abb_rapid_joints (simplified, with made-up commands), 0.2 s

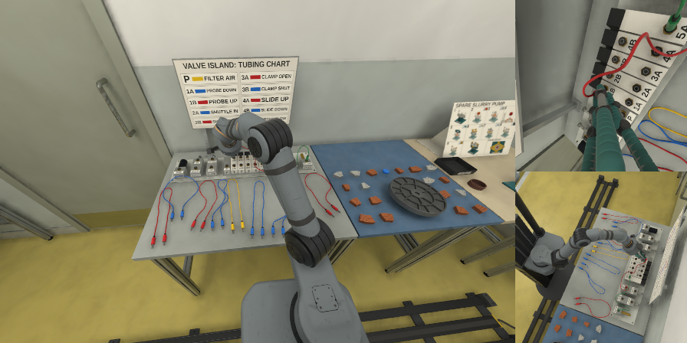R joints -2 -32 32 85 -44 42 74, 730 226 84, 59 0 -81, -39 -88 -29, 14. Torso joints 594. Base. Head -5 44. Camera 22 162 633, 72 -6 -69, -9 -100 0
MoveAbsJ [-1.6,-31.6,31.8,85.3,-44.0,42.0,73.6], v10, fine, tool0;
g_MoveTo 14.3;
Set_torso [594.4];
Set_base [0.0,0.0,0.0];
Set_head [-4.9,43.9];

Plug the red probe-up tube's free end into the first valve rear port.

MoveAbsJ [-1.5,-31.8,32.2,85.8,-44.5,41.0,74.9], v30, fine, tool0;
g_MoveTo 0.5;
